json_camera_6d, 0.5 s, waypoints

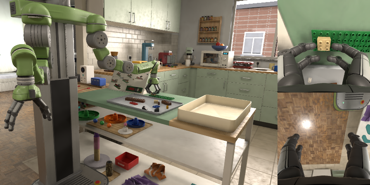R -433 114 813, -3 98 21, 61 -15 78, 126, tips 18 -74 147, 18 74 147, -18 74 147, -18 -74 147. L 120 15 1797, -5 98 18, 80 15 -58, 36, tips 18 25 130, 18 -26 130, -18 -17 128, -18 17 128. Base. Camera 407, 3 -98 -21
{"right": {"position": [-0.433, 0.114, 0.813], "rotation": [-0.790, -0.149, 0.594, 0.612, -0.150, 0.777], "gripper": 0.126, "thumb": [0.018, -0.074, 0.147], "index": [0.018, 0.074, 0.147], "middle": [-0.018, 0.074, 0.147], "ring": [-0.018, -0.074, 0.147]}, "left": {"position": [0.120, 0.015, 1.797], "rotation": [0.598, -0.111, 0.794, 0.800, 0.147, -0.582], "gripper": 0.036, "thumb": [0.018, 0.025, 0.130], "index": [0.018, -0.026, 0.130], "middle": [-0.018, -0.017, 0.128], "ring": [-0.018, 0.017, 0.128]}, "base": [0.000, 0.000, 0.000]}

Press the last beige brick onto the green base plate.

{"right": {"position": [-0.433, 0.114, 0.813], "rotation": [-0.790, -0.148, 0.594, 0.612, -0.151, 0.776], "gripper": 0.126, "thumb": [0.018, -0.074, 0.147], "index": [0.018, 0.074, 0.147], "middle": [-0.018, 0.074, 0.147], "ring": [-0.018, -0.074, 0.147]}, "left": {"position": [0.121, 0.006, 1.794], "rotation": [0.594, -0.110, 0.797, 0.802, 0.147, -0.578], "gripper": 0.047, "thumb": [0.018, 0.032, 0.132], "index": [0.018, -0.031, 0.130], "middle": [-0.018, -0.032, 0.130], "ring": [-0.018, 0.032, 0.130]}, "base": [0.000, 0.000, 0.000]}
